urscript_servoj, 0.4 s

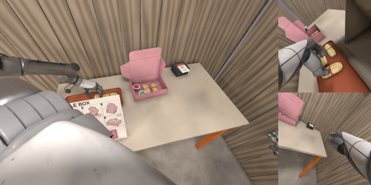R joints -8 35 -1 136 43 -62 -3, 497 -298 1041, 30 17 -94, 82 47 34, 36, tips 31 105 101, 29 152 109, 5 162 115, -19 157 105. L joints -26 85 -15 94 134 -31 -81, 315 619 883, 0 -1 -100, -78 63 0, 53, tips 13 -16 134, 25 -85 135, 6 -85 135, -12 -86 131. Torso joints 889. Base. Head 39 52. Camera 110 49 1581, 48 39 -79, 63 -78 0
servoj([-0.1461, 0.6092, -0.0208, 2.3743, 0.7577, -1.0738, -0.0570]) # right
rq_move(167) # right
set_thumb([0.031, 0.105, 0.101]) # right
set_index([0.029, 0.152, 0.109]) # right
set_middle([0.005, 0.162, 0.115]) # right
set_ring([-0.019, 0.157, 0.105]) # right
servoj([-0.4474, 1.4809, -0.2662, 1.6340, 2.3343, -0.5473, -1.4175]) # left
rq_move(125) # left
set_thumb([0.013, -0.016, 0.134]) # left
set_index([0.025, -0.085, 0.135]) # left
set_middle([0.006, -0.085, 0.135]) # left
set_ring([-0.012, -0.086, 0.131]) # left
set_torso([0.889])
set_base([0.000, 0.000, 0.0000])
set_head([0.6839, 0.9043])

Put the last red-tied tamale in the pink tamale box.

servoj([-0.1451, 0.6087, -0.0219, 2.3720, 0.7563, -1.0736, -0.0578]) # right
rq_move(166) # right
set_thumb([0.030, 0.105, 0.100]) # right
set_index([0.029, 0.155, 0.105]) # right
set_middle([0.005, 0.166, 0.110]) # right
set_ring([-0.019, 0.156, 0.106]) # right
servoj([-0.4962, 1.4601, -0.2231, 1.5932, 2.3679, -0.5883, -1.4935]) # left
rq_move(124) # left
set_ring([-0.012, -0.085, 0.131]) # left
